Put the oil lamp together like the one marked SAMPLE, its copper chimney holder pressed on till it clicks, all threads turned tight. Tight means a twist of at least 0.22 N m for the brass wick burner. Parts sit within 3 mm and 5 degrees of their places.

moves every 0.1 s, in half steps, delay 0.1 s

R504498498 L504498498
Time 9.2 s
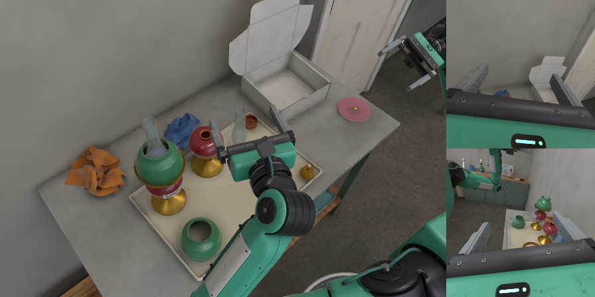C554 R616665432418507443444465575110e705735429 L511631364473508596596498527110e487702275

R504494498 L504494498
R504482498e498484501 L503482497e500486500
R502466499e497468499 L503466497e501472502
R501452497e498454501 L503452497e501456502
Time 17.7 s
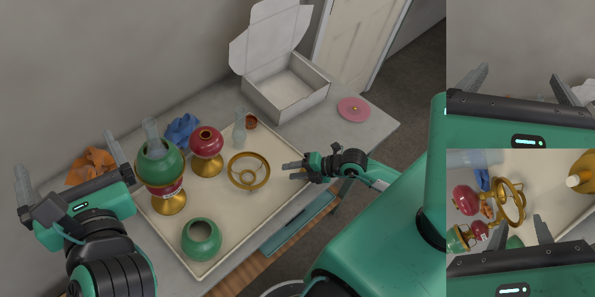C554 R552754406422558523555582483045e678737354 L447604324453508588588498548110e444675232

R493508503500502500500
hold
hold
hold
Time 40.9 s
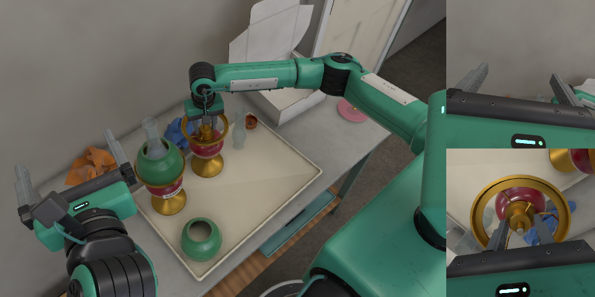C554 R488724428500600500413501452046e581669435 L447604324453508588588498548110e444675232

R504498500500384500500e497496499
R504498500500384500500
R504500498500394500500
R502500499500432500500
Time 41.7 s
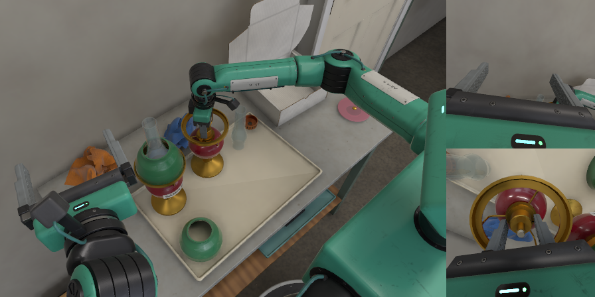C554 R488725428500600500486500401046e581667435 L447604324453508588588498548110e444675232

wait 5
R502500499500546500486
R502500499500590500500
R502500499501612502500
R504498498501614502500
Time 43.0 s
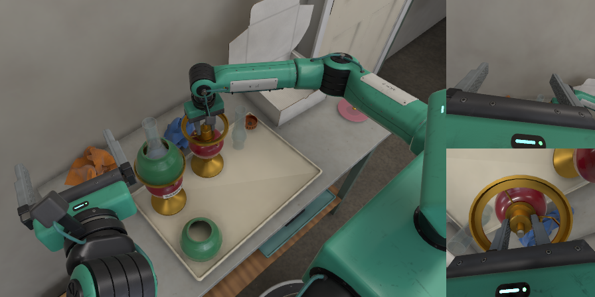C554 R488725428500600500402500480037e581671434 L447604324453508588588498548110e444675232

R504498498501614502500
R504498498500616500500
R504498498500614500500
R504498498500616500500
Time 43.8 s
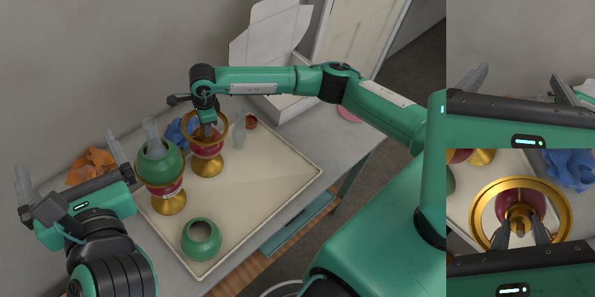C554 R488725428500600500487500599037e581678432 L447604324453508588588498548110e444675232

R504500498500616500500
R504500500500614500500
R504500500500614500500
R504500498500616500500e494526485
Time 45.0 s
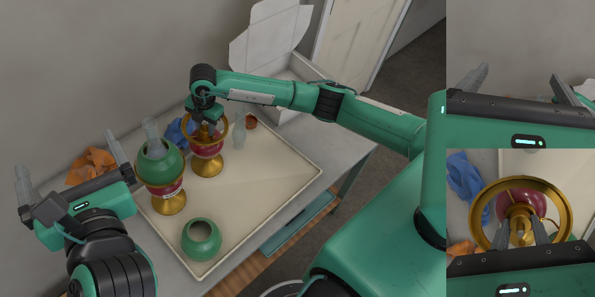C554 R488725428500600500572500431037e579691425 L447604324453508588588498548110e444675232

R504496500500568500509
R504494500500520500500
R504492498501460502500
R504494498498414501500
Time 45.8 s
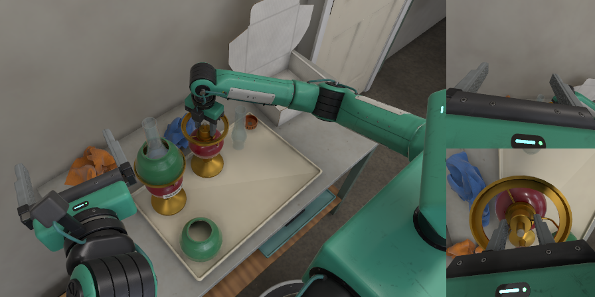C554 R488725428500600500594500466046e580687428 L447604324453508588588498548110e444675232

R504496498500386500500
R504496500500386500500
R504496500500386500500
R504498500500386500500
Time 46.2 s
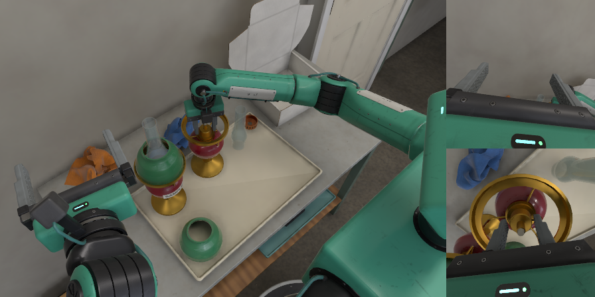C554 R488725428500600500589500545046e581682430 L447604324453508588588498548110e444675232

R504498500500386500500
R504498500500386500500e498482505
R503496501500384500500
R502498499500384500500
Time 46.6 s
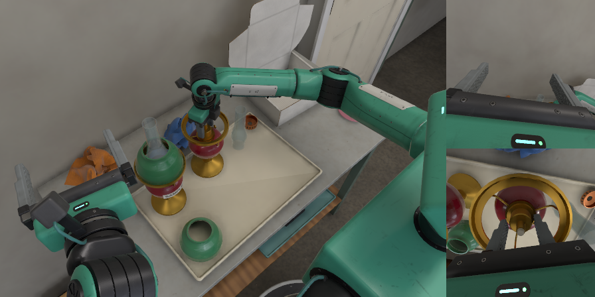C554 R488724428500600500528500596046e581678432 L447604324453508588588498548110e444675232

R502498499500384500500
R502498499500386500500
R504496500500386500500e496490502
R504498500500386500500
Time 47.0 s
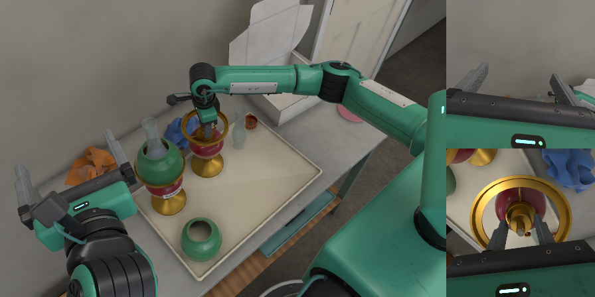C554 R488725428500600500448500586046e581674433 L447604324453508588588498548110e444675232

R502498499500384500500
R502498499500384500500
R504498498500386500500
R504496500500386500500
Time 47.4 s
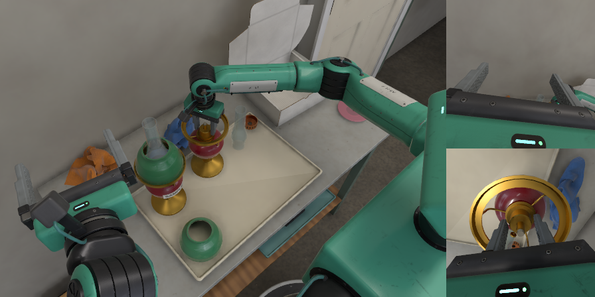C554 R488725428500600500402500520046e581671434 L447604324453508588588498548110e444675232

R504496500500386500500
R504498500500386500500
R504500498500386500500
R502500499500384500500
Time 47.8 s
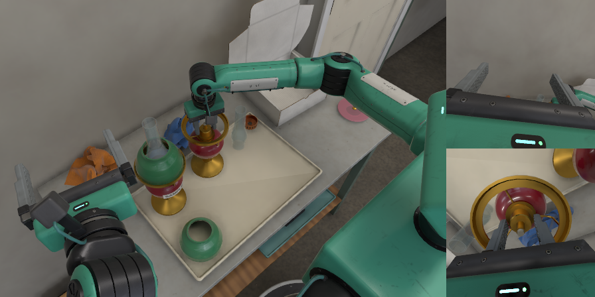C554 R488724428500600500419500442046e581668435 L447604324453508588588498548110e444675232

R502500499500384500500
R502500499500392500500e497502497
R502502499498432501500
R502506499498472501500
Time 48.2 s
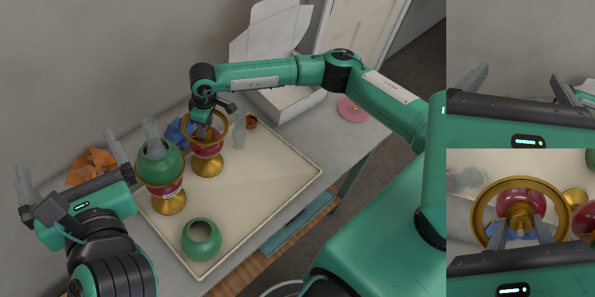C554 R488724428500600500482500402046e581667435 L447604324453508588588498548110e444675232

hold
hold
hold
R504498500
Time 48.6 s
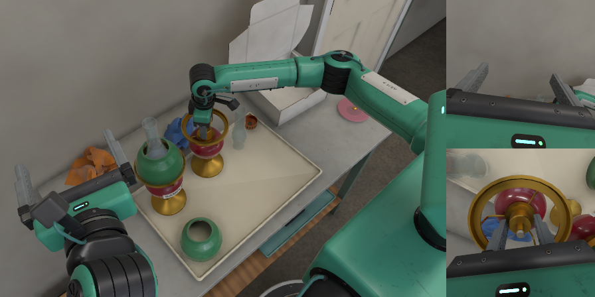C554 R488725428500600500488500401046e581668435 L447604324453508588588498548110e444675232

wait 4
R504498500
hold
hold
R504498500500544500486
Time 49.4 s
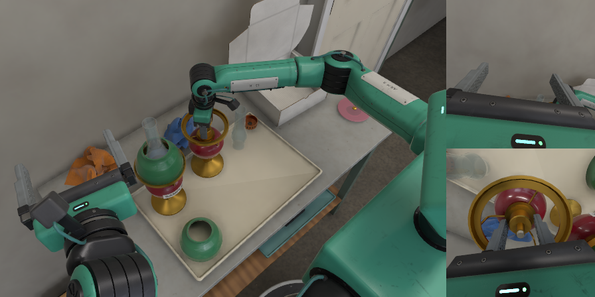C554 R488725428500600500488500401046e582668435 L447604324453508588588498548110e444675232

R504498500500588500500
R504498500500608500500
R504498500500608500500
R504498500500608500500
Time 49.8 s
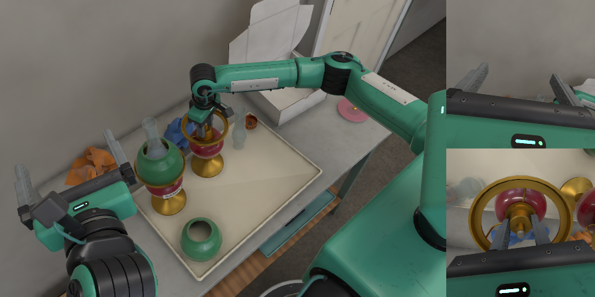C554 R488725428500600500435500424037e582669435 L447604324453508588588498548110e444675232

R504498500500608500500
R504500500500610500500
R504500500500610500500
R504500500500610500500
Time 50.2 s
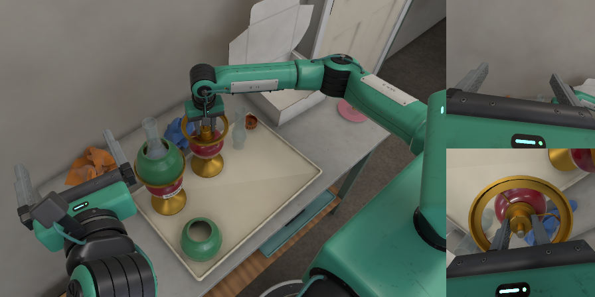C554 R488725428500600500400500492037e582671434 L447604324453508588588498548110e444675232

R504500500498608501500
R504500500498608501500
R504500500500608500500e496522491
R504500500500608500500
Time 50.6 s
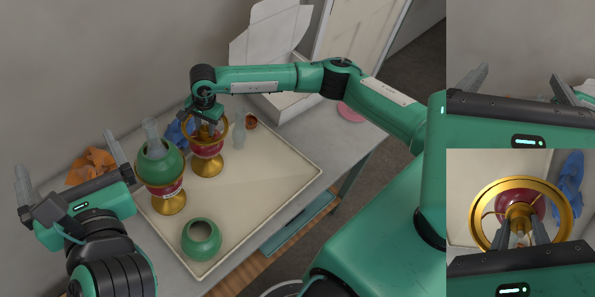C554 R488725428500600500423500564037e582674433 L447604324453508588588498548110e444675232

R504500500500608500500
R504500500498610501500
R506500500498610501500
R506500500500608500500
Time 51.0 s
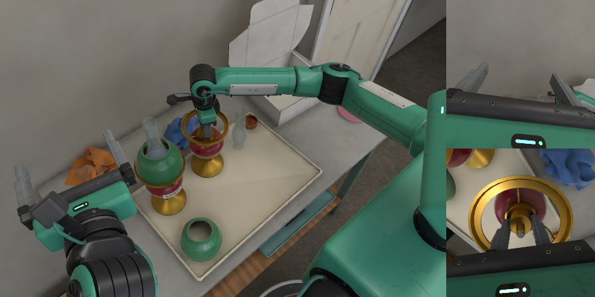C554 R488726428500600500491500600037e581678432 L447604324453508588588498548110e444675232

R504502500499608498500
R504502500498608501500
R506502500498610501500e495526487
R506502500500608500500
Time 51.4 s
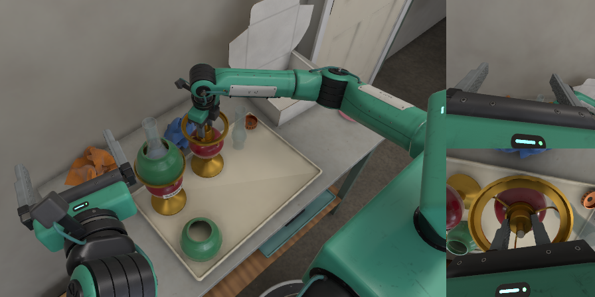C554 R488726428500600500563500577037e581681431 L447604324453508588588498548110e444675232

R506502500500608500500
R506502500498610501500
R506502500498606501500
R504502500500582500500
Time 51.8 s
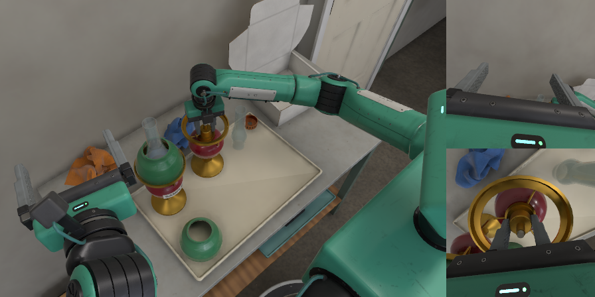C554 R488726428500600500599500511037e581686429 L447604324453508588588498548110e444675232

R504502498500558500500
R504502500500546500500
R506502500500544500500
R506502500500544500500
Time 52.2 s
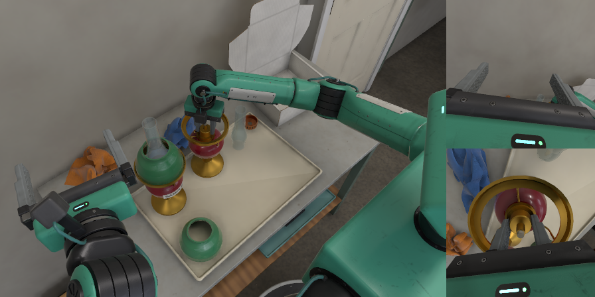C554 R488726428500600500595500468037e580687427 L447604324453508588588498548110e444675232

R506502500500544500500e494516490
R504502500500544500500
R506502500500544500500
R506502500500544500500
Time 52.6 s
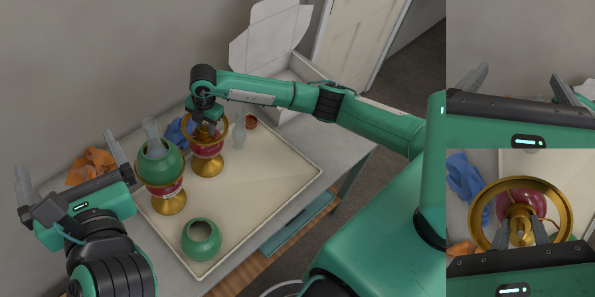C554 R488726428500600500580500440037e579690426 L447604324453508588588498548110e444675232

R504502500500542500500
R504504500500542500500
R506504500500540500500
R504504500500526500500
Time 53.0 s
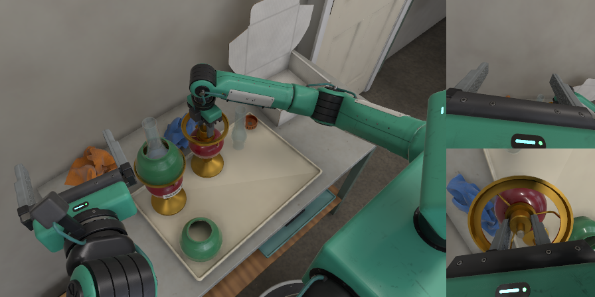C554 R488726428500600500558500419037e579692425 L447604324453508588588498548110e444675232

hold
hold
hold
R506500500500500500510
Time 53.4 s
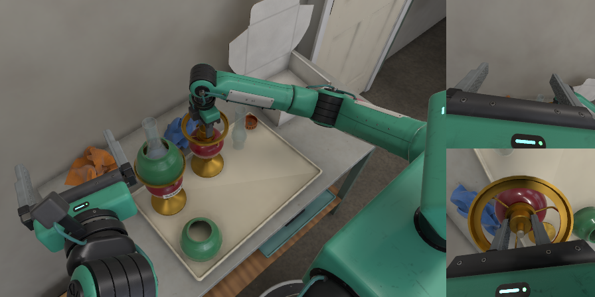C554 R488726428500600500551500414037e579692424 L447604324453508588588498548110e444675232

R506496500500492500509
R504494500500458500500
R502494499500420500500
R502496499500398500500
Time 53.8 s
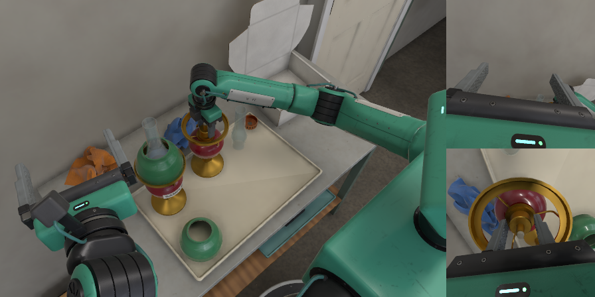C554 R488725428501600500573500432046e579690426 L447604324453508588588498548110e444675232

R501498497499394503500
R504498498498396501500
R504498500500394500500e499482507
R502498499500394500500
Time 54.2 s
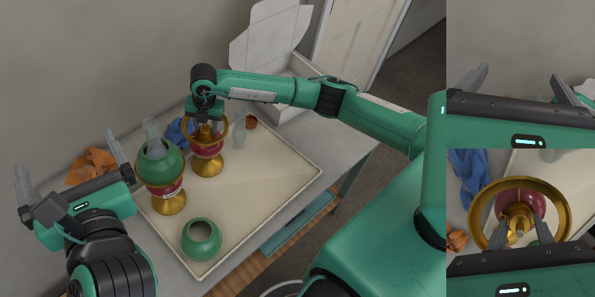C554 R488725428501600500600499501046e580685429 L447604324453508588588498548110e444675232

R502498499501394502500
R502496499501394502500
R504498498500394500500
R504496498500396500500
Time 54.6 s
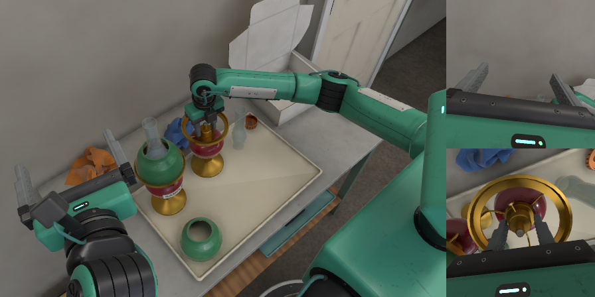C554 R488725428500600500572500570046e581681431 L447604324453508588588498548110e444675232

R504498500500402500500
R503502501500436500500
R503504501
R504504498498496501500
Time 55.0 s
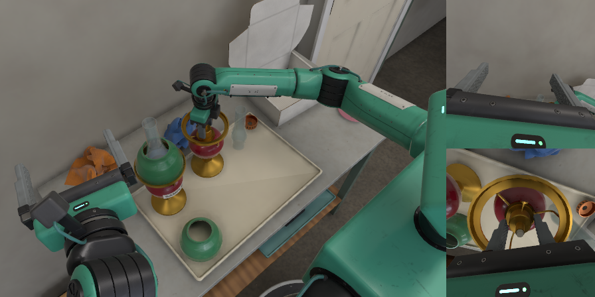C554 R488726428501600500533499595046e581679432 L447604324453508588588498548110e444675232

hold
hold
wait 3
R501498497
hold
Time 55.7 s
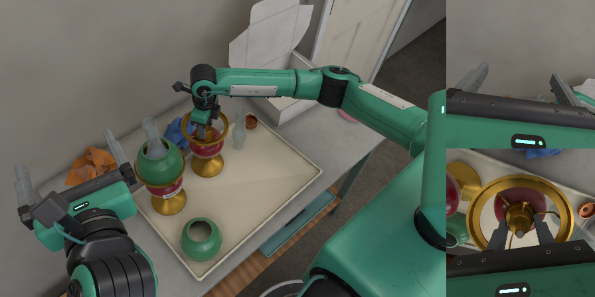C554 R488726428500600500532500595046e581679432 L447604324453508588588498548110e444675232

hold
hold
R504498500500518500486
R504498500500536500500
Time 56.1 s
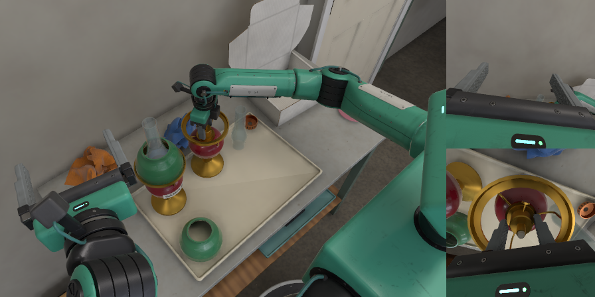C554 R488726428500600500537500593045e581679432 L447604324453508588588498548110e444675232

R504500498500542500500e494514491
R504500498500542500500
R504500498500544500500
R504500498500544500495
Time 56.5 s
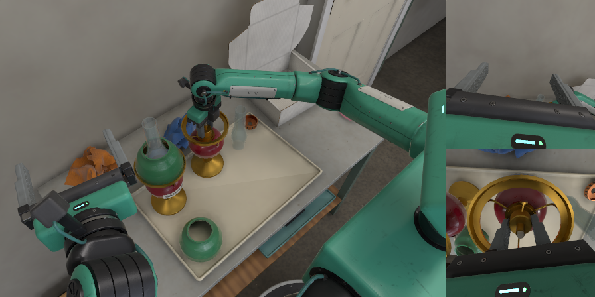C554 R488726428500600500563500577037e581681431 L447604324453508588588498548110e444675232

R504500498500544500500
R504500498500544500500
R504500498500544500500
R504500498500542500500
